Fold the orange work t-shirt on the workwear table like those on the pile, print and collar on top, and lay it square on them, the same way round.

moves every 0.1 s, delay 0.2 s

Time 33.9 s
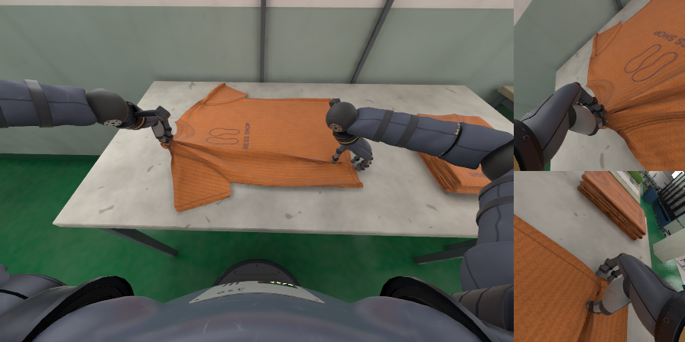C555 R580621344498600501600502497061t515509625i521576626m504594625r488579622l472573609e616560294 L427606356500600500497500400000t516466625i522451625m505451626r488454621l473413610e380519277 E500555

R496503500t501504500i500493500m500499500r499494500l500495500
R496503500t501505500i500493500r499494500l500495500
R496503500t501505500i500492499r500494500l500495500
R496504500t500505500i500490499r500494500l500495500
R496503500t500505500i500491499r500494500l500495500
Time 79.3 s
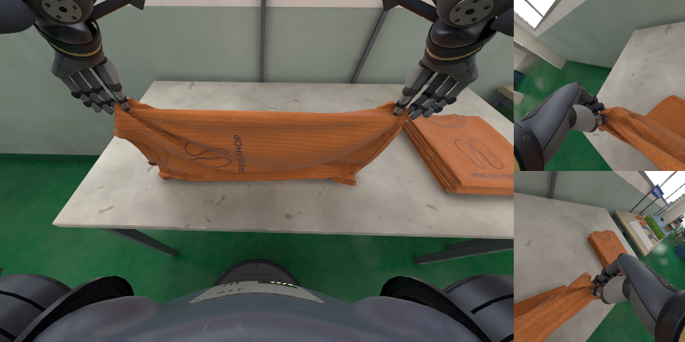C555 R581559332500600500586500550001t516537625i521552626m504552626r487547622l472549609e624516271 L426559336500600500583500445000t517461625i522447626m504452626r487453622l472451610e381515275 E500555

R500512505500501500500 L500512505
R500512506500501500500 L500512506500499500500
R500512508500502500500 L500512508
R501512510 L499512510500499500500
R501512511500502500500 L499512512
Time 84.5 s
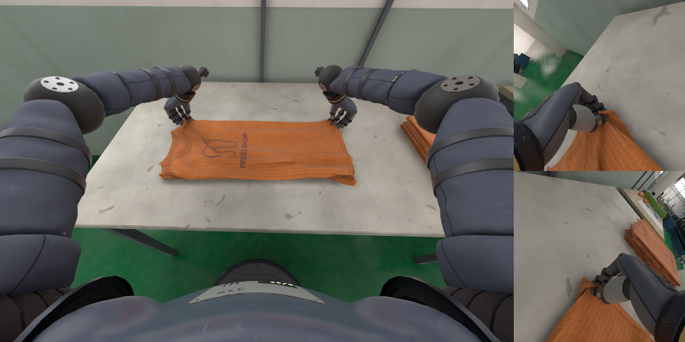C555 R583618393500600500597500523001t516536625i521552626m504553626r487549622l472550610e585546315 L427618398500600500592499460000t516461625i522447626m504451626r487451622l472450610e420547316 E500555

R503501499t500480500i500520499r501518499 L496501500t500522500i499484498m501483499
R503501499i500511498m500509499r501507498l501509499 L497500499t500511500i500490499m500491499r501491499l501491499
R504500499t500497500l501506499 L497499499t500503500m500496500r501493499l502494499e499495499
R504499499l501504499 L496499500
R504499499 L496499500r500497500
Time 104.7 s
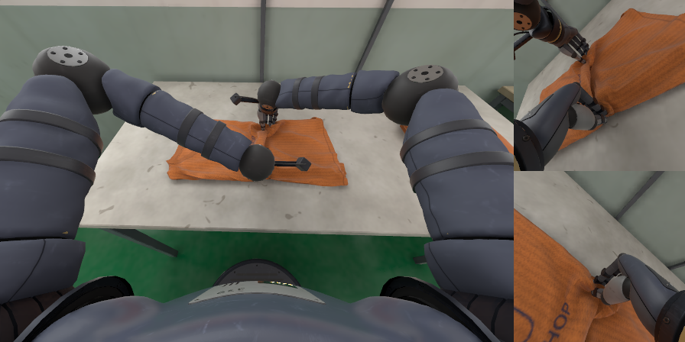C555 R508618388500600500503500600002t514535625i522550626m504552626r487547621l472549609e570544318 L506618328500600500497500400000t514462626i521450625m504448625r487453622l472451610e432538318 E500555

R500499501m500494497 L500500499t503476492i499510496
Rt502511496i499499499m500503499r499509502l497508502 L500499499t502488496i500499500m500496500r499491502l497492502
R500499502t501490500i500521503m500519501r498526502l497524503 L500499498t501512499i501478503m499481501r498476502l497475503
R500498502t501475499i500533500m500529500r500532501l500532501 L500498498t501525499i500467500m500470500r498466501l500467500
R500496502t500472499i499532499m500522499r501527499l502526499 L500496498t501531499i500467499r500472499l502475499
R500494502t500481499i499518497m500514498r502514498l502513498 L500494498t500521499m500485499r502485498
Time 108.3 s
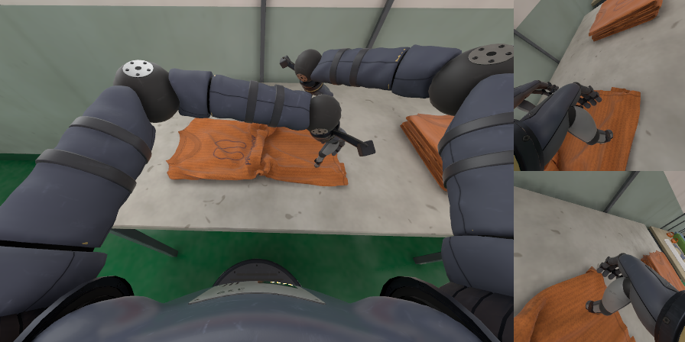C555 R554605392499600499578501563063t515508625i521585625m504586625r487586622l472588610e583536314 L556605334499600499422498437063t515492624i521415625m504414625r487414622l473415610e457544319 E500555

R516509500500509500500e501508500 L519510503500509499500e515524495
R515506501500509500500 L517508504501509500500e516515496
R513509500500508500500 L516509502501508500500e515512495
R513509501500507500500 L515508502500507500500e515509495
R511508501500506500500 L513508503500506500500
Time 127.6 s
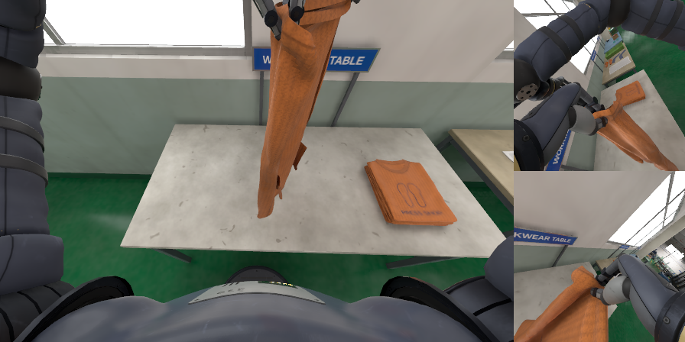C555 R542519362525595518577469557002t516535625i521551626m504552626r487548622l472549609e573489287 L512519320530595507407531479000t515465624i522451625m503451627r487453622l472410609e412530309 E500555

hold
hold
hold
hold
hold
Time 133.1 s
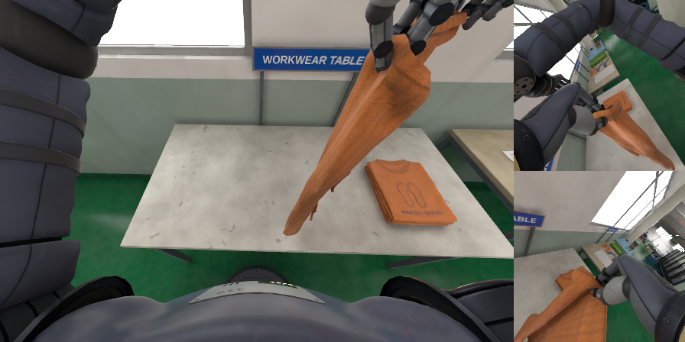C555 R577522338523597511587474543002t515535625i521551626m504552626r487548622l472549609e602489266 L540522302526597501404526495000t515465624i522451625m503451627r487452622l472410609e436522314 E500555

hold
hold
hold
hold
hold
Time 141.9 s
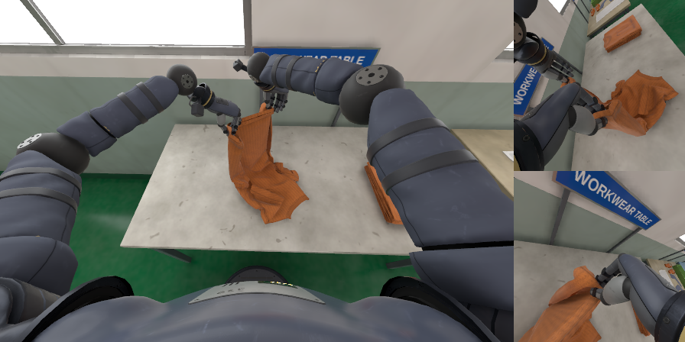C555 R517608403500600500560500580002t517534625i521551626m504551625r487548622l472549609e550544319 L479608367500600500405500469000t515465624i522451625m503451627r487451623l472410609e401568305 E500555

Rt498478499i499524499m500523500r500528500l502526499
Rt498480499i499516498m500514499r501515499l502516498
R499500499t500492500i500508499m500506499r501507499l501507499
hold
Rt500502501
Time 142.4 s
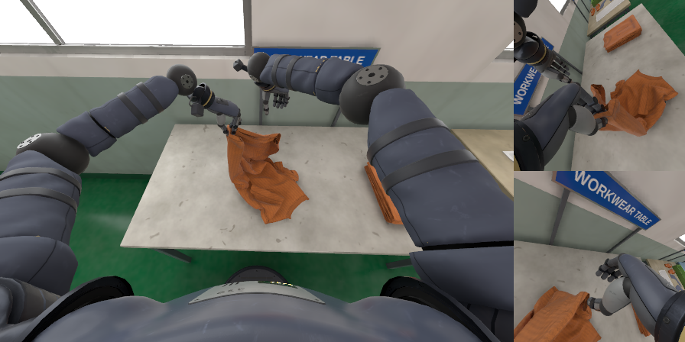C555 R517608403500600500560499580050t515513624i521578626m504578625r487580622l472581610e550544319 L479608367500600500405500468000t515465624i522451625m503451627r487452622l472410609e401568305 E500555

hold
Rt500501500
R500499500
R501499500
R502498500
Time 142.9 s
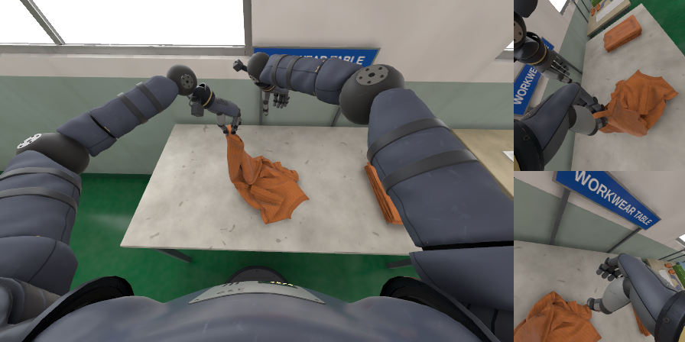C555 R517608402500600500560499580052t515513625i521581626m504580625r487581622l472583610e550544319 L479608367500600500405500468000t515465624i522451625m503451627r487453622l472410609e401568305 E500555

R502498499
R503496499 L499499499
R504495500 L497499499
R506493500 L495500499
R507491499 L493501498
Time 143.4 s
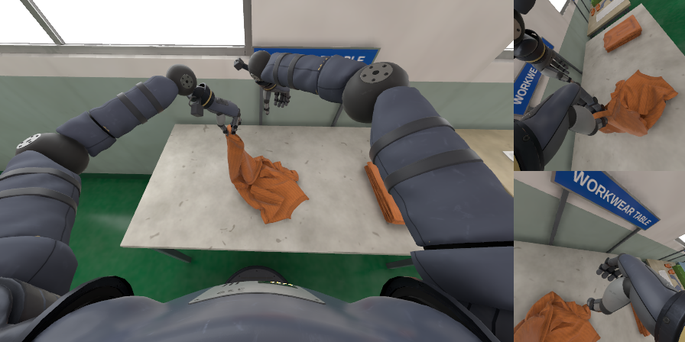C555 R518607402500600500560499580052t515513625i521581626m504580625r487581622l472583610e551543319 L479608367500600500405500468000t515465624i522451625m503451627r487453622l472410609e401568305 E500555

R507493498 L491501497500499500500
R506498496500499501500 L489501498500497500500
R505500494 L487501498500496500500
R505500494500499500500 L486501498500496500500
R505500494500498500500 L485501498500496500500
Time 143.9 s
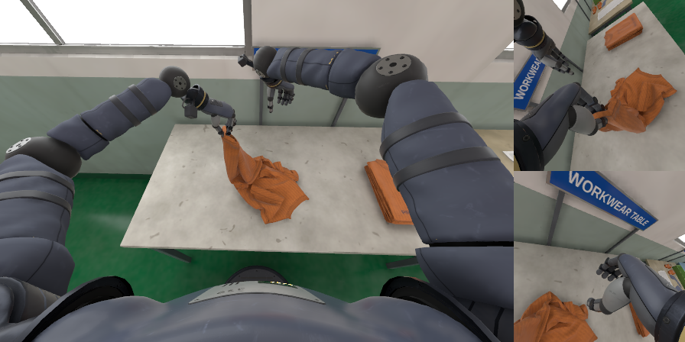C555 R521604401500600500559500581052t515513625i521581626m504580625r487581622l472583610e556541319 L474609366500600500406500466000t515465624i522451625m503451627r487453622l472410609e398569303 E500555

R506500493500498500500 L484502498500496500500
R506500493 L482502498500495500500
R507501492500499500500 L482502498500495500500
R507501492500498500500 L481503497500495500500
R507500492500498500500e515499498 L480504497500495500500e487497488
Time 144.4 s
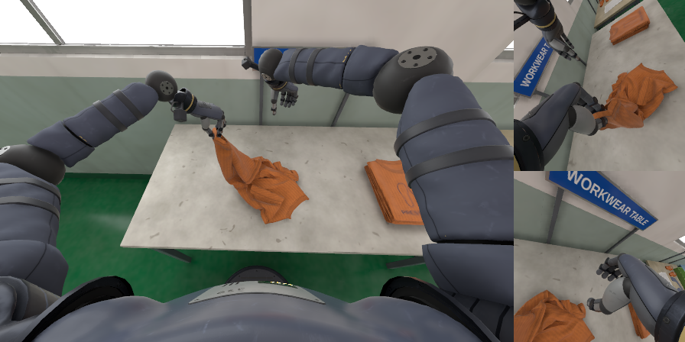C555 R524604398500600501557500582052t515513625i521581626m504580625r487581622l472583610e562538318 L466610365500600500409500459000t515465624i522451625m503451627r487453622l472410609e392569298 E500555

R508500491500498500500 L479505496500494500500
R508501490499498500500 L479505496500494500500
R508500491499498500500 L479506496500494501500
R508500490500498500500 L478506496500494501500
R508501490500498500500 L478507496500493500500
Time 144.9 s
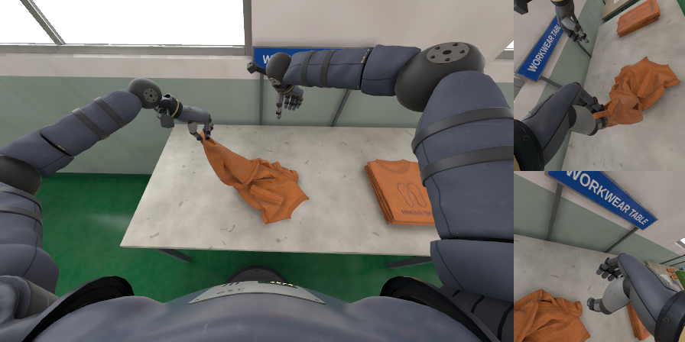C555 R528605393500600500554500584052t515513625i521581626m504580625r487581622l472583610e570536317 L454612363500600500414500449000t515465624i522451625m503451627r487453622l472410609e385569291 E500555

R509501490500498500500 L478507495500493500500
R509500490500497500500 L478508495500493500500
R509500490 L478509495500493500500
R509501490500498500500 L478510494500494500500
R509501490500498500500 L478510494500494500500
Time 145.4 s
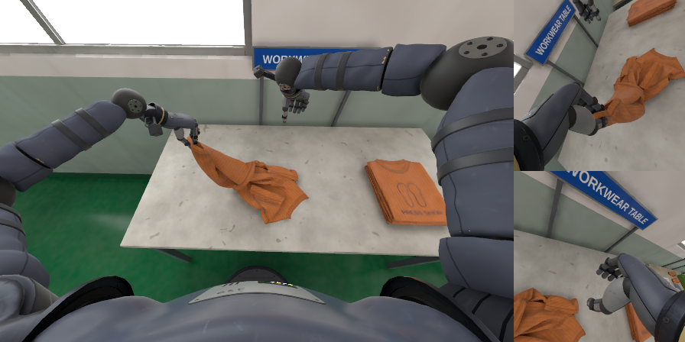C555 R533605388500600501550500587052t515513625i521581626m504580625r487581622l472583610e578534315 L442617361500600500421500438000t515465624i522451625m503451627r487453622l472410609e378569283 E500555

R509501490500498500500 L478511494500493500500
R508500490499497500500 L478511495500493500500
R508500490 L478512494500493500500
R509501490500498500500 L479512494500493501500
R509501490500498500500 L481512493500493501500e493495487
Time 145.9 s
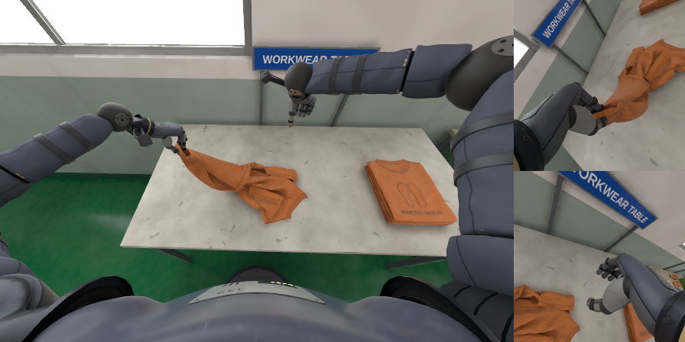C555 R537605383500600500546500589052t515513625i521581626m504580625r487581622l472583610e586533312 L430623358500600500430500429000t515465624i522451625m503451627r487453622l472410609e373569274 E500555

R509500490500498500500 L481513493500494500500e494495488
R508500491500498500500 L481513494500494500500
R508501491500498500500 L481513493500494500500
R508501491500498500500 L482513494500494500500
R507500491500498500500 L483513494500494500500
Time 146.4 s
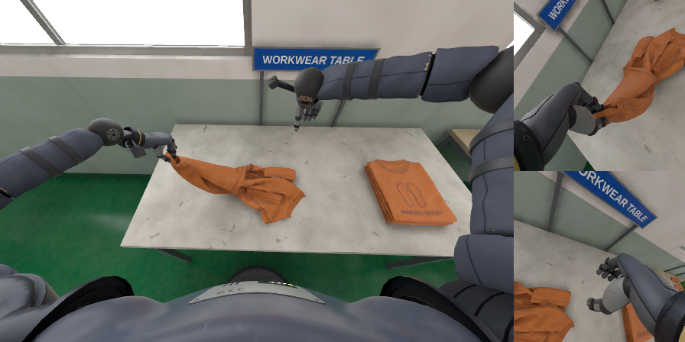C555 R542606378500600500543500590052t515513625i521581626m504580625r487581622l472583610e592532309 L419630355500600500439500421000t514465624i522451625m503451627r487453622l472410609e370567267 E500555

R507501492500498500500 L484513494500494500500
R507501492500498500500 L485513493500495500500
R507500493499498500500 L486512494500495501500
R506500493 L487512494500495501500
R505500493500499500500 L488511495500496500500
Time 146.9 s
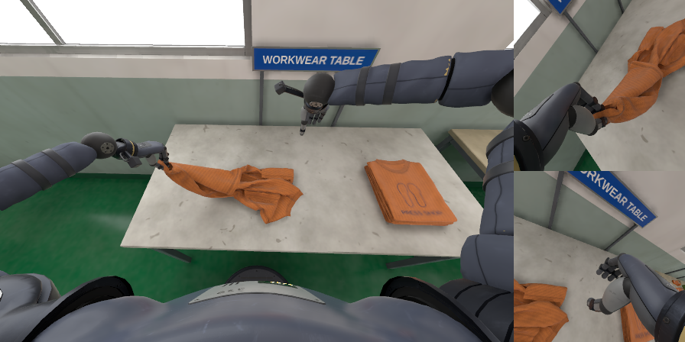C555 R546607373500600500540500592052t515513625i521581626m504580625r487581622l472583610e598531306 L410638351500600500448500415000t514465624i522451625m503451627r487453622l472410609e368567262 E500555

R505500494 L489511495500496500500
R505500495500499500500 L490509495500496500500
R505501495500498500500 L491508495500497500500
L494506497500498500500
R501500498 L498502499
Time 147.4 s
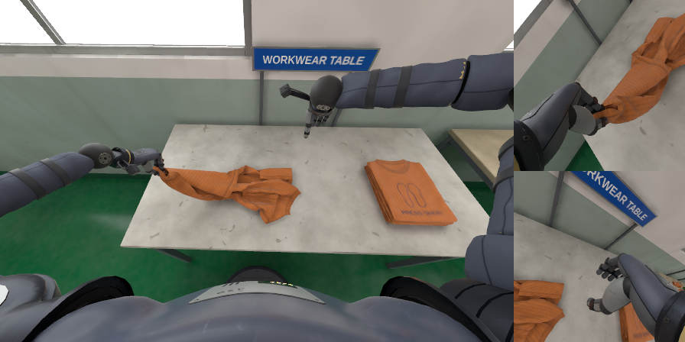C555 R549607370500600500537500593052t515513625i521581626m504580625r487581622l472583610e602531303 L405643349500600500454500411000t514465624i522451625m503451627r487453622l472410609e367567259 E500555

hold
R500500500
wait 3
L501499501
hold
hold
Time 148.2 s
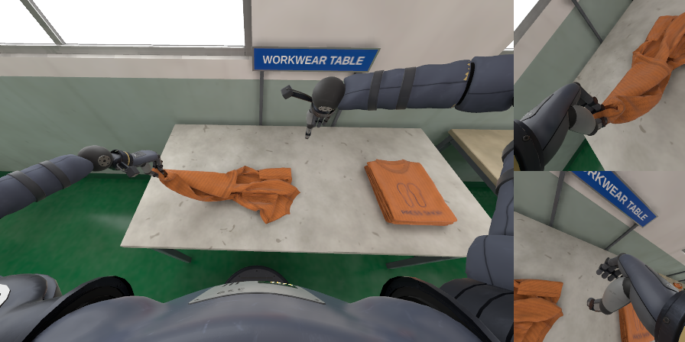C555 R549607369500600500537500593052t515513625i521581626m504580625r487581622l472583610e603531302 L403645348500600500455500411000t514465624i522451625m503451627r487453622l472410609e367567258 E500555

hold
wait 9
R498501499499501502500
R494505496498502505500
R487511491496504510500
R480517486493506516500e502509501
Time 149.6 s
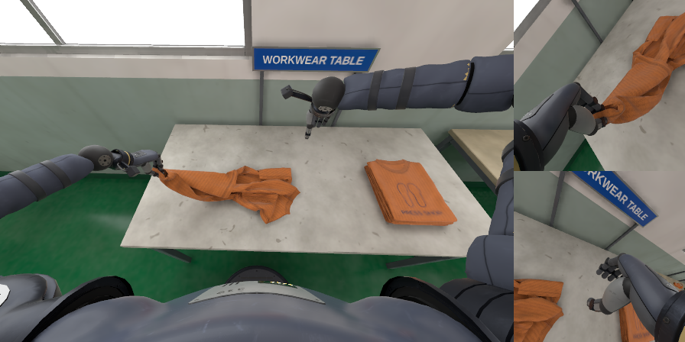C555 R549607369499600500537501593052t515513625i521581626m504580625r487581622l472583610e603531302 L404644349500600500455500411000t514465624i522451625m503451627r487453622l472410609e367567258 E500555

R473521481490509521500e503512501
R466522476488512526500e505518501
R460521472485516531500e505522501
R456517470481521535500e507524499
R453512469476525537500e508529498
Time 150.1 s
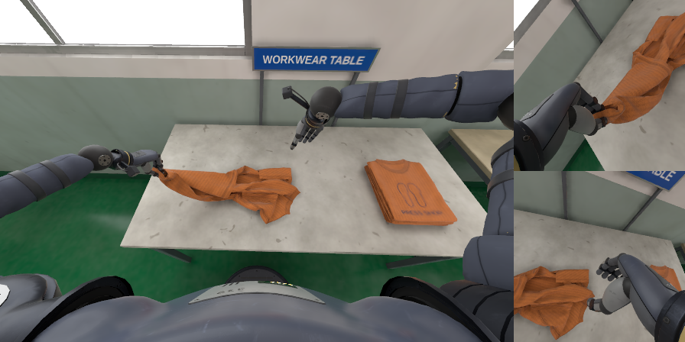C555 R535616360466593488545528585052t515513625i521581626m504580625r487581622l472583610e605538303 L404644349500600500455500411000t514465624i522451625m503451627r487453622l472410609e367567258 E500555

R453505470471529539500e509532496
R455498474467534540500e509534494
R461492481462539541500e510536491
R469487489457542541500e511535488
R478487497453544540500
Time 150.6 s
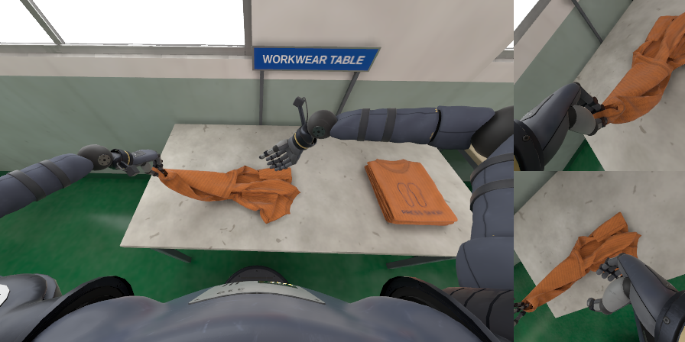C555 R508619344409540490535588533052t515513625i521581626m504580625r487581622l472583610e609553302 L404644348500600500455500411000t514465624i522451625m503451627r487453622l472410609e367567258 E500555

R489489506448545539500
R500496513444547539500
R510506517443547538500
R516517517444545537500
R520528514446543534500
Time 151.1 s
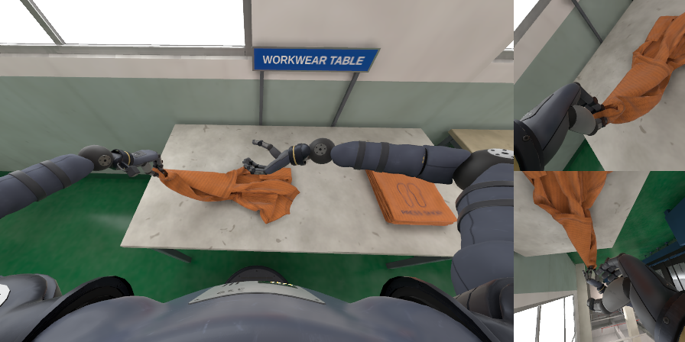C555 R499612348421493561454574450052t515513625i521581626m504580625r487581622l472583610e613572295 L404644349500600500455500411000t514465624i522451625m503451627r487453622l472410609e367567258 E500555

R522537508450541531500
R521543501455539528500e497537476
R521547494458537525500e495534476
R520548487461535522500
R520550481464534518500
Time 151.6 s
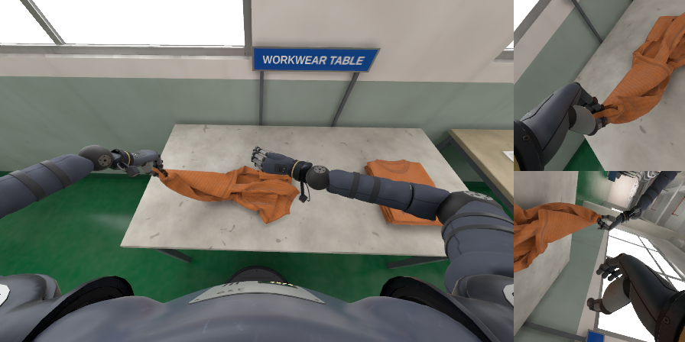C555 R511630355480543588402483485052t515513625i521581626m504580625r487581622l472583610e614592283 L404644349500600500455500411000t514465624i522451625m503451627r487453622l472410609e367567258 E500555

R519549476466532516500
R518546472469529514500
R516542469472527511500e494521475
R514536468475524508500e494519477
R512531469478521506500e495514480
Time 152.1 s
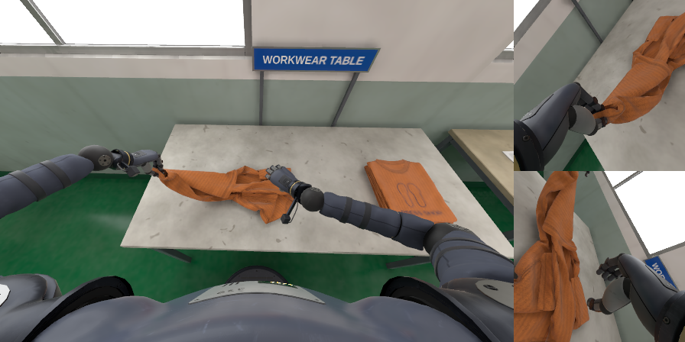C555 R523658342500588547428468561052t515513625i521581626m504580625r487581622l472583610e611606270 L404644349500600500455500411000t514465624i522451625m503451627r487453622l472410609e367567258 E500555

R510525473482518505500e496510484
R507520477485514503500e497508487
R505514482489510502500
R504508489493506501500
R502504495497503500500
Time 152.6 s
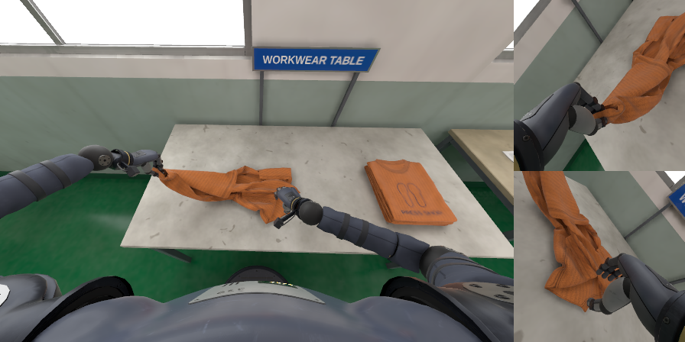C555 R529675325500600509459491591052t515513625i521581626m504580625r487581622l472583610e608613259 L404644349500600500455500411000t514465624i522451625m503451627r487453622l472410609e367567258 E500555

R501501498
hold
hold
hold
hold
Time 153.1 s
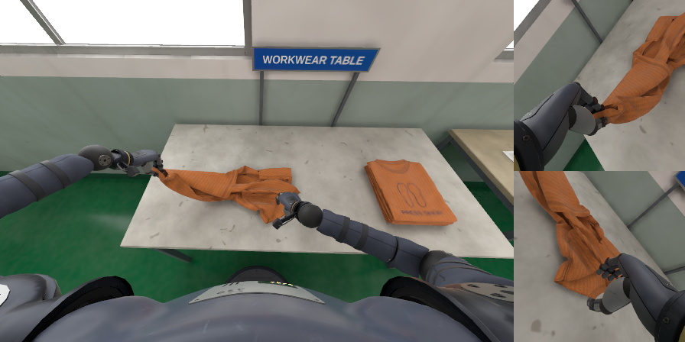C555 R530677322499600503465497594052t515513625i521581626m504580625r487581622l472583610e608614258 L404644349500600500455500411000t514465624i522451625m503451627r487453622l472410609e367567258 E500555

R499503501500502500500t500505500i500495500m500495500r500495500l500496500
R499506501500503500500
R498509500500504500500t500505500i500495500m500495500r500495500
R498510500501505501500t500501500i500499500m501500500r500496500l500496500
R498511500501506500500t500505499i500497499m500499499
R498512500500506500500t500502500i500498500m500498500l500498500
R497513500500506500500t500505499i500497500m500498500
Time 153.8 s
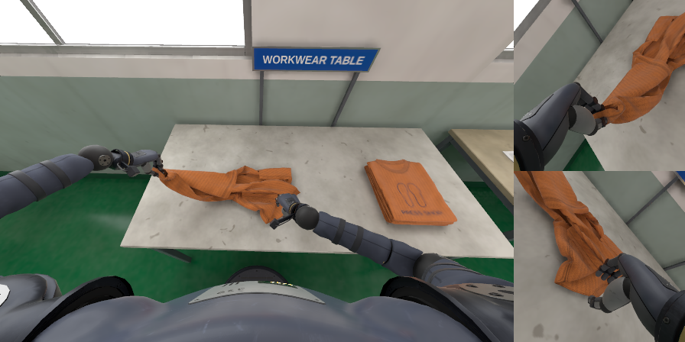C555 R529680322499600504471496596042t515518625i521575626m504575625r487575622l472578610e605617256 L404644349500600500455500411000t514465624i522451625m503451627r487453622l472410609e367567258 E500555

R497513501501506500500t500499500i500499500
R497513501501507500500t500499500
R498513500501506500500i500501500
R498512500501506500500
R498511500500505500500
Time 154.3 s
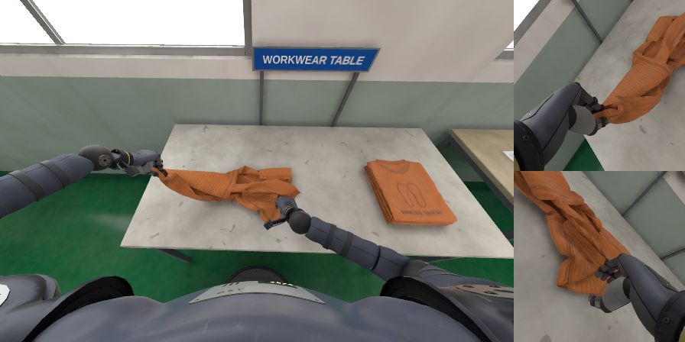C555 R528687322499600504481495598037t515521624i521572625m504574625r487574622l472576610e599622253 L404644349500600500455500411000t514465624i522451625m503451627r487453622l472410609e367567258 E500555

R498509500500504500500
R499508500500504500500
R500507500
R500506500
R499505500
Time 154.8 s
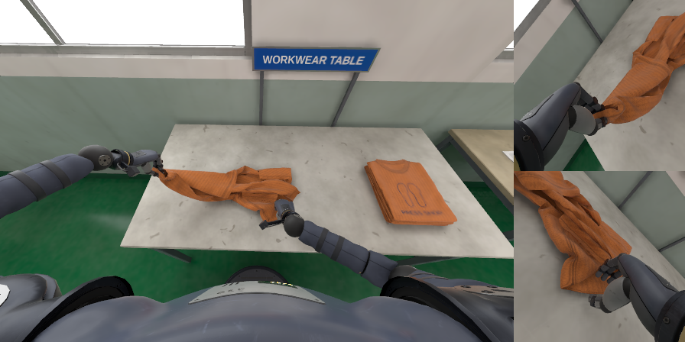C555 R527693323500600505492495600038t515520624i521573625m504574625r487574622l472576610e594625251 L404644349500600500455500411000t514465624i522451625m503451627r487453622l472410609e367567258 E500555

R500504500
R500503500
R500502500
hold
R501501500
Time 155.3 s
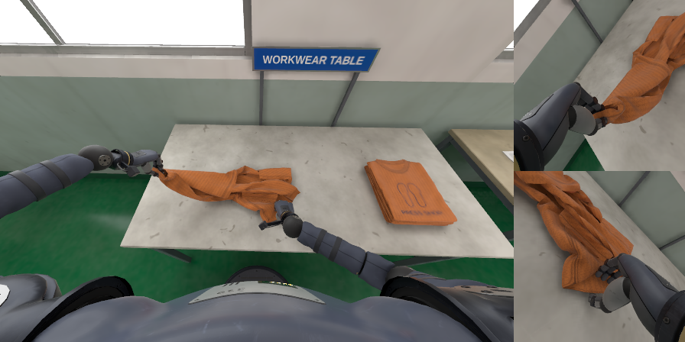C555 R527696323500600505492495600038t515520624i521573625m504574625r487574622l472576610e592626251 L404644349500600500455500411000t514465624i522451625m503451627r487453622l472410609e367567258 E500555

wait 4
R500501501t500504500i500495500m500496500r500494500l500496500
R500501502
R500501502i500495500m500496500r500494500l501496500
R500501503t500505500i500495500m500496500r500494500l501495500
R500501503i500495500m500496500r500494500l500495500
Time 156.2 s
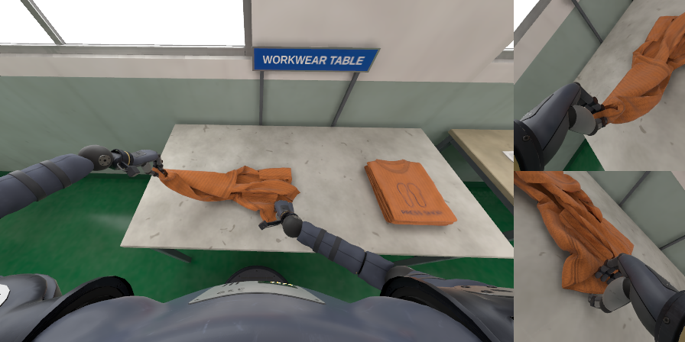C555 R527696323500600505492495600035t515521624i521570625m504571625r487569622l472573610e592626251 L404644349500600500455500411000t514465624i522451625m503451627r487453622l472410609e367567258 E500555

R500501503t500505500i500495500m500496500r500494500l500495500
R500501503t500506500i500495500m500496500r500494500l500495500
R500501503t500507500i500495500m500496500r500494500l500494500
R500501503t500508499i500494500m500495500r500494500l500494500
R500501503t500509499i500494500m500495500r500494500l500494500
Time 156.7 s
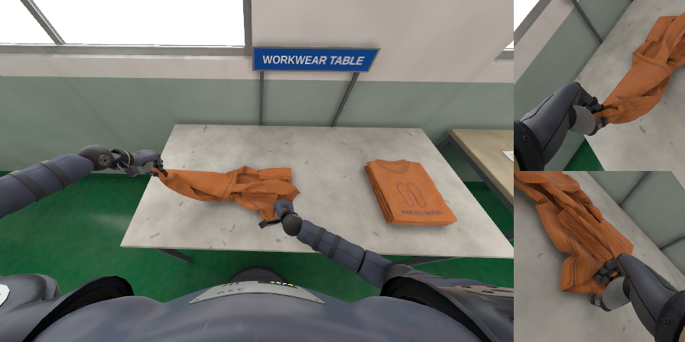C555 R527696324500600505492495600026t515523625i521563626m504565625r487560622l472566610e592626252 L404644349500600500455500411000t514465624i522451625m503451627r487453622l472410609e367567258 E500555

R500501503t500508499i500494499m500495500r500494499l500494500
R499501503i500493500m500495500r500494499l500494500
Rt500504500i500494500m500495500r500494500l500494500
Rt500504500i500494499m500495500l500494499
R500501499t500505500i500493498m500495500l500494499
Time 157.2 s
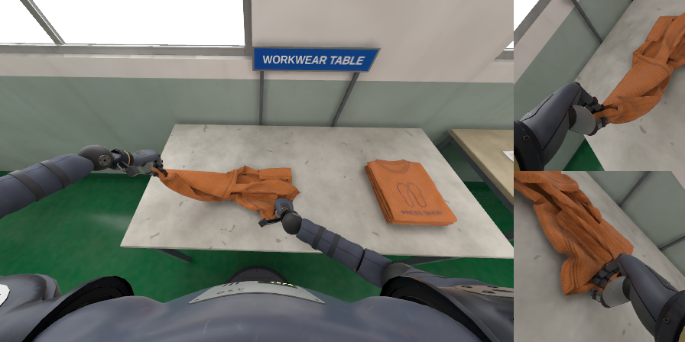C555 R527696326500600505492495600008t515533624i521555626m504557625r487551621l472556610e591626252 L404644349500600500455500411000t514465624i522451625m503451627r487453622l472410609e367567258 E500555

Rt500505500m500495500
Rt500506500m500495500
Rt500502500m500494500
Rt500508498m500497499
Rt501515495i499491497m500495497
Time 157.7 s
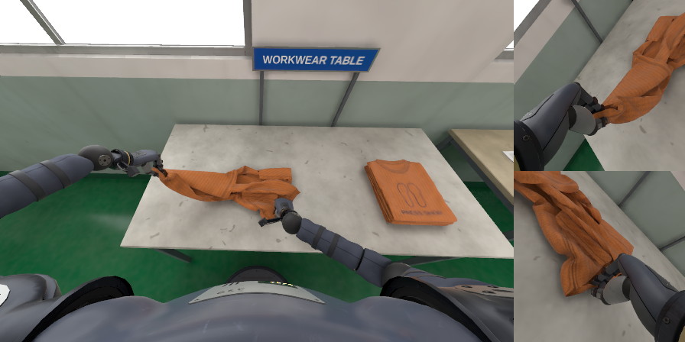C555 R526696326500600505492495600001t515535625i522551626m504552626r487547622l472549609e591626252 L404644349500600500455500411000t514465624i522451625m503451627r487453622l472410609e367567258 E500555

Rt502522492i498488495m500494496 L500500500
Rt502522492
Rt502522492
Rm501493497
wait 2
R501497499e504498503
R502493499
R503488501
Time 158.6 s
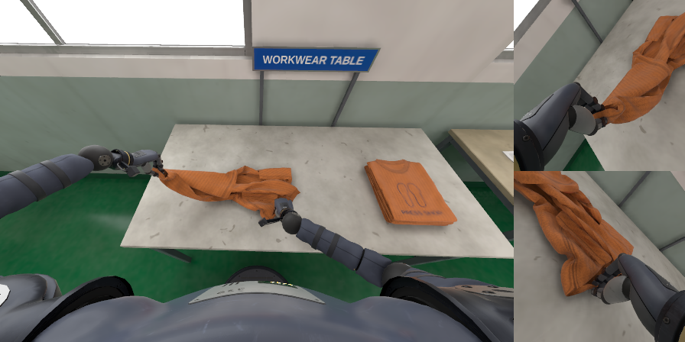C555 R526696326500600505492495600000t515536625i520551626m503552626r487547622l472549609e591626253 L404644349500600500455500411000t514465624i522451625m503451627r487453622l472410609e367567258 E500555

R503486501499499500500
R502484500
R503484500499499500500
R504483501498500500500
R504482501498500500500
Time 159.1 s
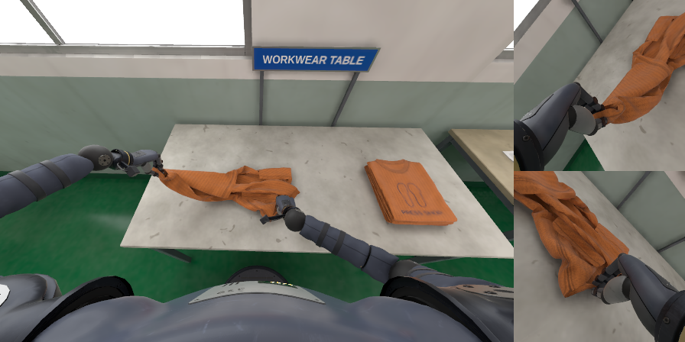C555 R528689326500600504491496600000t515536625i520551626m503551626r487547622l472549609e595624254 L404644349500600500455500411000t514465624i522451625m503451627r487453622l472410609e367567258 E500555

R503482501499499500500
R503483500499499500500
R503485500499499500500
R503486500
R503488500499500500500
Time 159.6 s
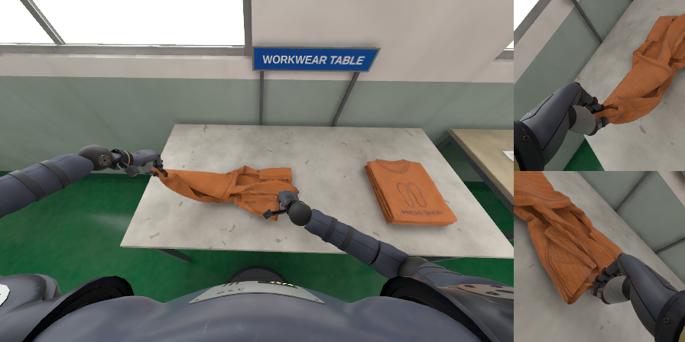C555 R529680326499600501490498599000t515536625i520551626m503552626r487547622l472549609e599621255 L404644349500600500455500411000t514465624i522451625m503451627r487453622l472410609e367567258 E500555

R502490500499500500500e505495506
R501494500e503496505
hold
hold
hold
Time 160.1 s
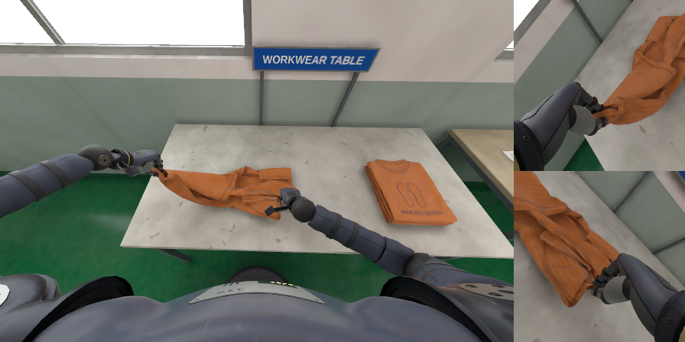C555 R530675326499600500490500599000t515536625i520551626m503552626r487547622l472549609e601619257 L404644349500600500455500411000t514465624i522451625m503451627r487453622l472410609e367567258 E500555

hold
R500500500
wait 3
R504493501500501500500 L501494500500498500500
R507486502500502500500 L502489501500496500500
R509483503500503500500 L503486501500496500500
R510481503500503500500 L504485501500496501500
R511479503500504500500 L504484501500495501500
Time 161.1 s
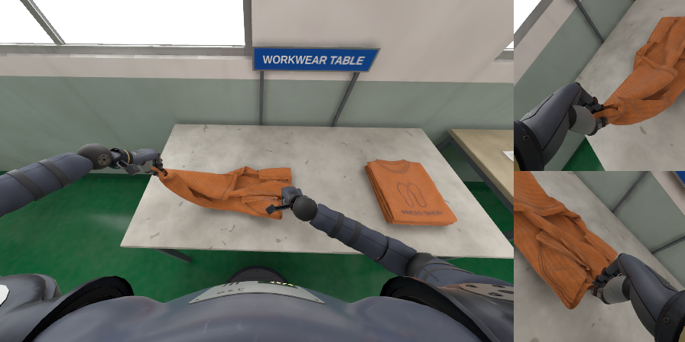C555 R532672326499600500491500600000t515536625i520551626m503552626r487547622l472549609e603618257 L404642349500600500458500409000t514465624i522451625m503451627r487453622l472410609e367566258 E500555

R511478503500504500500 L504483501500495500500
R511477504500504499500 L504482502500494500500
R511476504499504499500 L505482502500494500500
R512475505499505500500 L505481502500494500500
R513475505500505500500 L505480503500494500500
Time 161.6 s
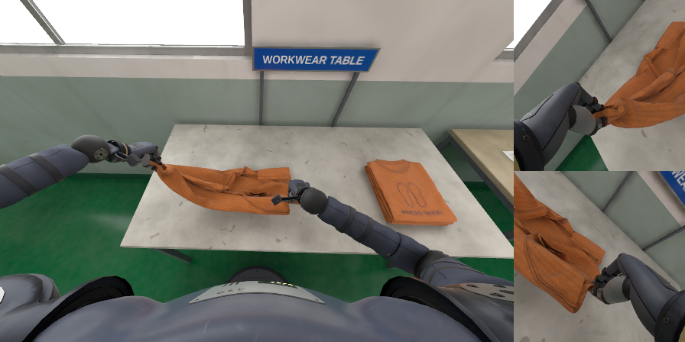C555 R538661328500600501498499600000t514536625i520551626m503552626r487547622l472549609e606616258 L406633350500600500466500406000t514465624i522451625m503451626r487453622l472410609e366564257 E500555

R513474505500505500500e508490508 L506479503500494500500
R513473506500505500500 L506479503500493500500
R514472506500505500500 L506479503500493500500
R514471506500505500500 L506478504500493500500
R514471507500506499500 L506478504500493501500
